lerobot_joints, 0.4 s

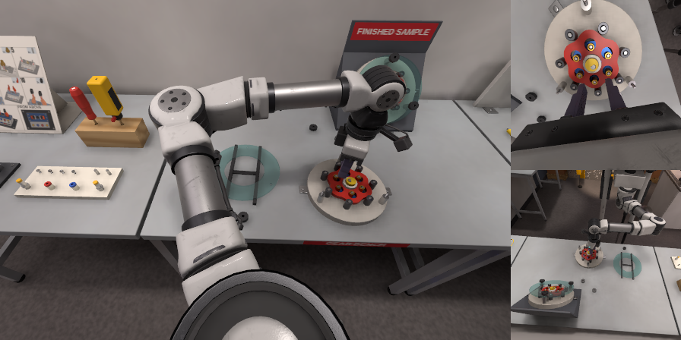R joints -30 98 84 112 81 92 28, 644 -209 92, 0 -1 -100, -93 36 0, 35. Torso joints 622. Base. Head 3 50. Camera 247 3 548, 64 3 -77, 5 -100 0
{"j1.pos": -29.6, "j2.pos": 97.6, "j3.pos": 84.0, "j4.pos": 112.2, "j5.pos": 80.6, "j6.pos": 92.4, "j7.pos": 27.9, "grip.pos": 32, "t1.pos": 621.8, "forward.pos": 0.0, "left.pos": 0.0, "turn_left.pos": 0.0, "pan.pos": 2.7, "tilt.pos": 50.4}

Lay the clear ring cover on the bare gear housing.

{"j1.pos": -41.0, "j2.pos": 97.1, "j3.pos": 83.8, "j4.pos": 110.4, "j5.pos": 81.1, "j6.pos": 93.3, "j7.pos": 35.4, "grip.pos": 56, "t1.pos": 621.8, "forward.pos": 0.0, "left.pos": 0.0, "turn_left.pos": 0.0, "pan.pos": 2.6, "tilt.pos": 50.4}
